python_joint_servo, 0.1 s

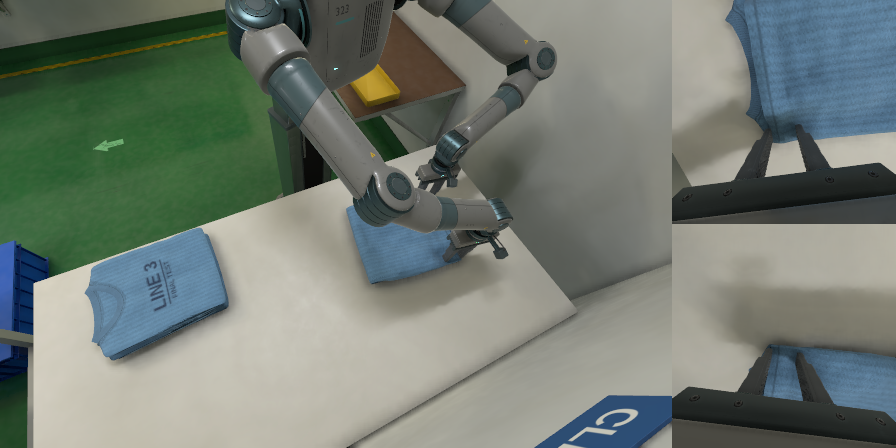R joints 71 3 -105 62 79 -67 89, 639 38 25, 0 0 -100, -42 -91 0, 44. L joints 64 34 -108 117 55 -73 67, 422 137 24, -1 0 -100, -42 -91 1, 44. Torso joints 856. Base. Camera 664 -541 921, -35 34 -87, 64 76 5
right.servo_j([1.231, 0.048, -1.829, 1.090, 1.378, -1.177, 1.556])
right.gripper.move(0.044)
left.servo_j([1.124, 0.595, -1.885, 2.039, 0.963, -1.272, 1.170])
left.gripper.move(0.044)
torso.move(0.856)
base.move(0.000, 0.000, 0.000)

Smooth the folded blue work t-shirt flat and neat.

right.servo_j([1.220, 0.041, -1.829, 1.070, 1.375, -1.170, 1.546])
left.servo_j([1.115, 0.592, -1.887, 2.026, 0.954, -1.265, 1.166])
